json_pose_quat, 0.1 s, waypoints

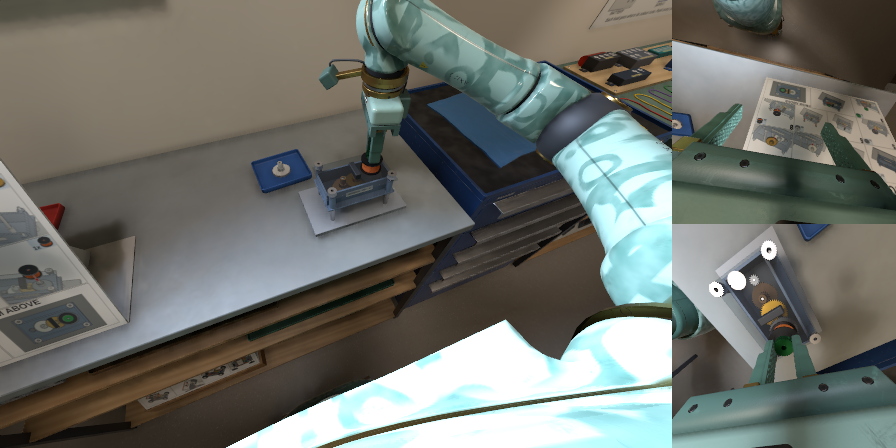R 514 -237 956, 0 0 -100, 96 -29 0, 23. L 402 337 1106, 0 -1 -100, 1 100 -1, 110. Base. Head -21 55. Camera 168 -26 1280, 53 -20 -82, -36 -93 0
{"right": {"position": [0.514, -0.237, 0.956], "rotation": [0.001, 0.804, 0.595, -0.001], "gripper": 0.023}, "left": {"position": [0.402, 0.337, 1.106], "rotation": [0.000, 0.004, 1.000, -0.004], "gripper": 0.110}, "base": [0.000, 0.000, 0.000], "head": [-0.367, 0.963]}

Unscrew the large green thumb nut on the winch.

{"right": {"position": [0.514, -0.236, 0.956], "rotation": [0.000, 0.801, 0.598, -0.001], "gripper": 0.015}, "left": {"position": [0.402, 0.338, 1.106], "rotation": [-0.001, 0.000, 1.000, 0.000]}, "base": [0.000, 0.000, -0.001]}
